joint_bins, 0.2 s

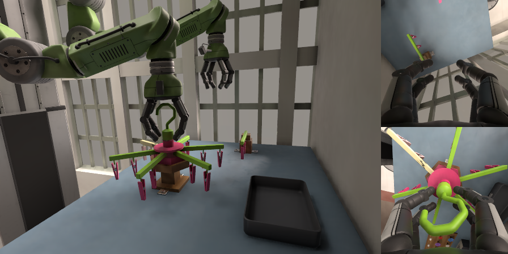R joints -41 26 15 68 127 139 135, 469 136 150, 0 0 -100, 85 53 0, 35, tips 19 -26 147, 18 25 147, -18 25 147, -18 -26 146. L joints 39 -6 82 38 62 -151 14, 431 478 258, 0 0 -100, -98 17 0, 45, tips 18 31 147, 18 -30 146, -18 -30 146, -18 30 146. Torso joints 805. Base. Camera 837 -264 283, -57 79 -21, 81 58 -5

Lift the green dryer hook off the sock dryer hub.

128 128 129 126 130 125 108 22 128 132 128 128 125 128 128 125 128 128 132 128 128 128 128 128 128 128 128 91 128 128 128 128 128 128 128 128 128 128 128 128 128 128 128 128
